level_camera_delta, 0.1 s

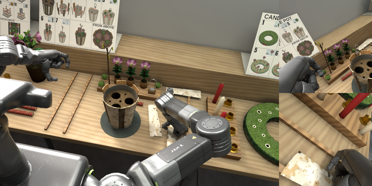R 216 925 628, -19 98 4, 96 20 -19, 37, tips 15 11 114, 15 82 115, 6 43 74, -10 40 66, -22 39 59. L -263 620 672, 39 92 -2, -44 17 -88, 39, tips 15 -10 115, 15 -84 116, 6 -44 74, -10 -40 66, -21 -39 60. Base. Camera 1796, 4 73 68, 100 -6 0

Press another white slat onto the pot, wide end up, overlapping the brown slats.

R498504500500500500494t500506499i500495499m500500498r500500498l501500499 L500500500500500500501t499500500i500500500m500500500r500500500l499500500 B500500500
